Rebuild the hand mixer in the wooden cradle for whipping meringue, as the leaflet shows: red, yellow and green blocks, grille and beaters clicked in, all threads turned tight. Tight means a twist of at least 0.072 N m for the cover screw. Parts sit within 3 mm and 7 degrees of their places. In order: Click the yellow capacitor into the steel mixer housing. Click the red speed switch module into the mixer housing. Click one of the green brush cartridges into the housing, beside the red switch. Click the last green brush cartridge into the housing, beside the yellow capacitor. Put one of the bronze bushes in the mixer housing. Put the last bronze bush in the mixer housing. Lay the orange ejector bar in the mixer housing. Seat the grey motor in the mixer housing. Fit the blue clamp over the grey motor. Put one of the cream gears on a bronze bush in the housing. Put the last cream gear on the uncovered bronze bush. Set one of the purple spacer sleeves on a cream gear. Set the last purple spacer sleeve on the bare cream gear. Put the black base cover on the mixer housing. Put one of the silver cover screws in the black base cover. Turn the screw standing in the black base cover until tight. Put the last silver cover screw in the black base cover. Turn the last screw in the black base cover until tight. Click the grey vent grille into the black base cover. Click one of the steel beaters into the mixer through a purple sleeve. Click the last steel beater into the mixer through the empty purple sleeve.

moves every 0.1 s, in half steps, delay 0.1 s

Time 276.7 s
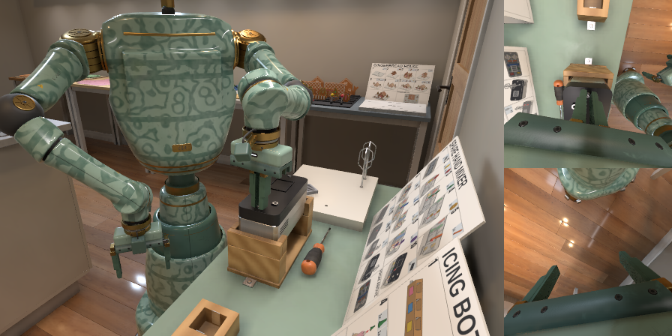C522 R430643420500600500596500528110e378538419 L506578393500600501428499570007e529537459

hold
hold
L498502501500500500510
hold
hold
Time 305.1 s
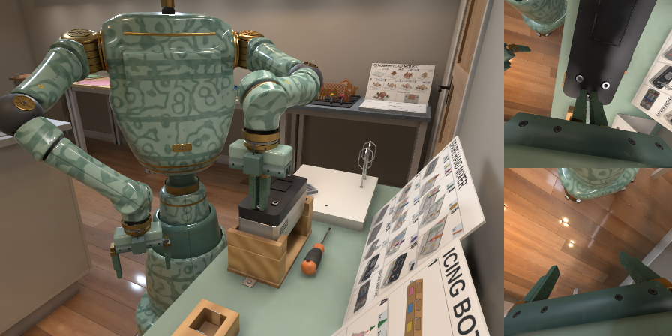C522 R430643420500600500596500528110e378538419 L506578392499600501575501434007e534527458

L498500501498610501500
L498500501498610501500
L498500501498610501500
L498500501498594501500
L498500501499564498500
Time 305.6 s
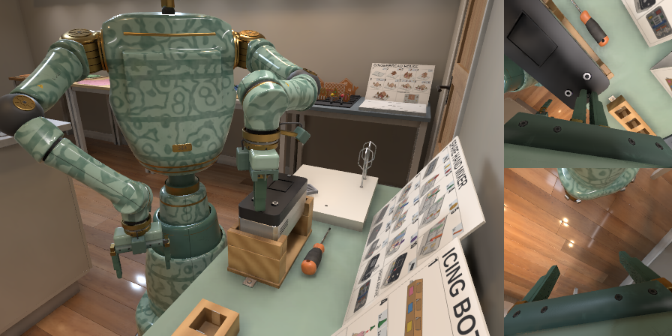C522 R430643420500600500596500528110e378538419 L506578392499600500487500401007e533530459

L500498500500476500500
hold
hold
hold
hold
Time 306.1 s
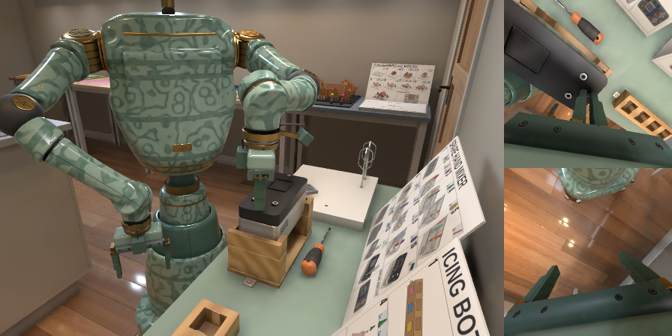C522 R430643420500600500596500528110e378538419 L506578392499600500498500400007e533530459

L500500500500520500500
L498500501500540500500
L498500501500546500500
L498500501498548501500
L500500500498548501500
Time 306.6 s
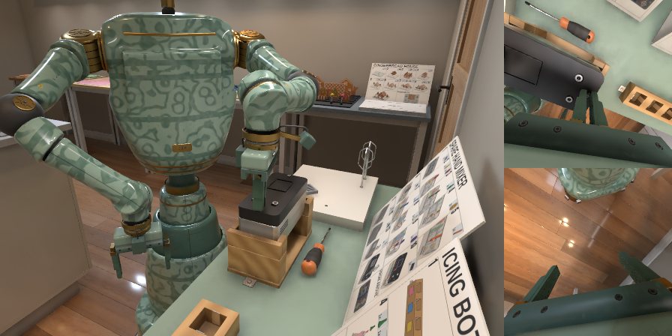C522 R430643420500600500596500528110e378538419 L506578392499600501467500406007e533531459

L500500500500544500500
L498500501499528498500
hold
hold
L500500500501500502540
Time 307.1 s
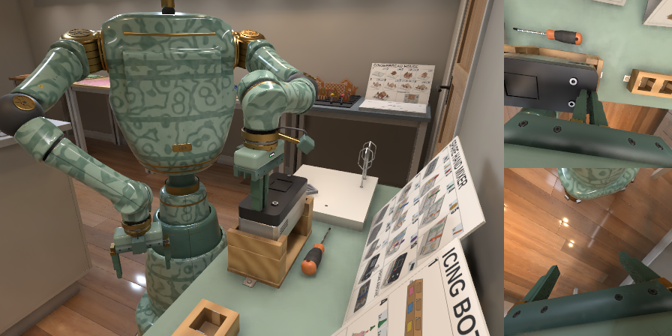C522 R430643420500600500596500528110e378538419 L506578392500600500448500415007e532532459

L500500500501500502540
L501498502500498500540
L500498503498498501517
hold
L500500500500500500500
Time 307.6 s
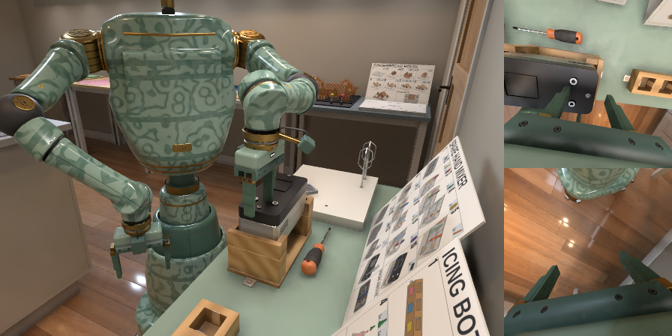C522 R430643420500600500596500528110e378538419 L506578393498600500448500415064e533532459

hold
hold
hold
L500482503
L501468504
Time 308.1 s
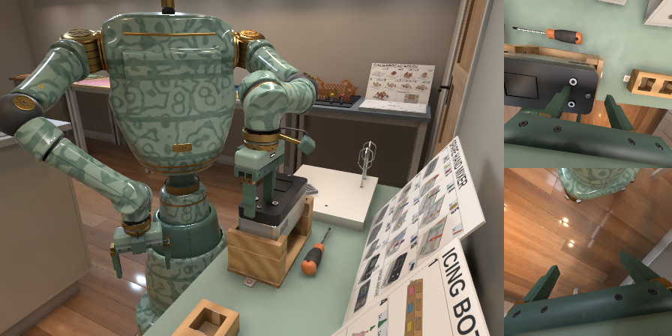C522 R430643420500600500596500528110e378538419 L506577392499600501448500415064e533531459

L509462521500498500500
L519466541500494500500
L534478567500484500500
L544494587500476500500
L548506599503472500500
